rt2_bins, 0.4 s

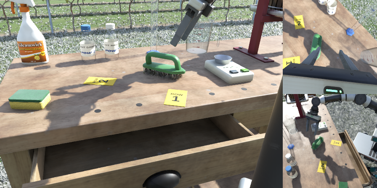R 601 472 1001, 1 45 -89, 100 -3 0, 82. Camera -245 177 1230, 78 42 -46, 47 -88 0

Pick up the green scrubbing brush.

0 81 142 126 79 130 128 113
